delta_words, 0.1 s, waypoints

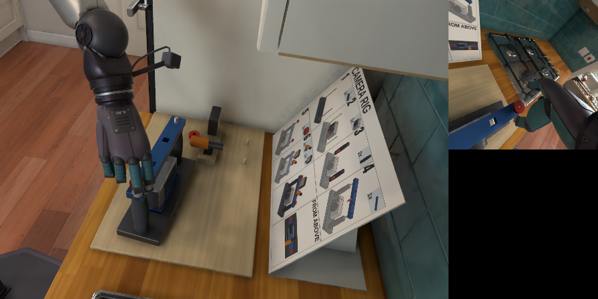R -101 470 422, -1 100 1, 40 1 -92, 38, tips 14 20 124, 23 73 125, 6 73 125, -10 40 64, -22 40 58. Camera 643, 7 68 73, 99 -10 0

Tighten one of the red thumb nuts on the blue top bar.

R left 1 ccw 23 open 1t500500500i500500500m500500500r500500501l501499501
